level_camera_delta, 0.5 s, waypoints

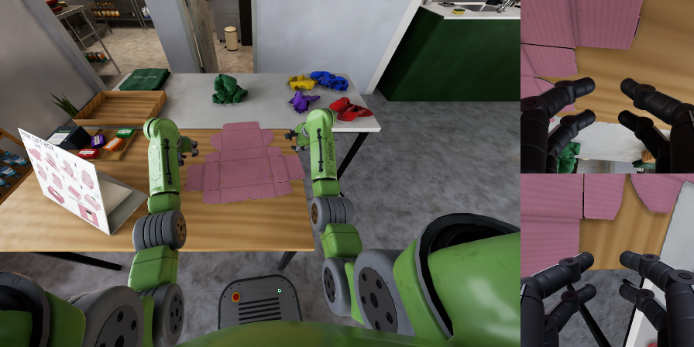R 169 580 614, -14 86 50, -21 -52 83, 24, tips 18 -20 147, 18 20 147, -18 20 147, -18 -20 147. L -329 580 549, -8 88 48, -98 2 -20, 24, tips 18 20 147, 18 -20 147, -18 -20 146, -18 20 147. Base. Camera 1480, 0 81 59, 100 0 0

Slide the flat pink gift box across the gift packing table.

R478567539499518493501t500500501i500500500m500500500r500500500 L513567540499498520501t500501500i500500500m500500500r500500500 B500500500
